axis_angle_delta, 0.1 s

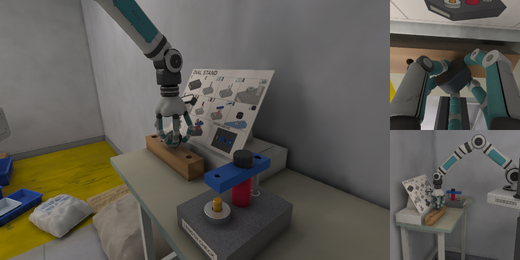R 572 272 96, 0 0 -100, -50 -86 0, 22, tips 0 -24 147, 36 -11 147, 10 13 147, -9 13 148, -36 -11 147. Camera 470 -358 342, 26 91 -32, 96 -29 -2

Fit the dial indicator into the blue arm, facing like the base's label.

position: 0.0 0.0 0.0; gripper: 0.6; thumb: 0.0 0.5 -0.2; index: -0.5 0.1 -0.1; middle: -0.2 -0.4 -0.2; ring: 0.4 -0.5 -0.3; little: 0.4 0.1 -0.1
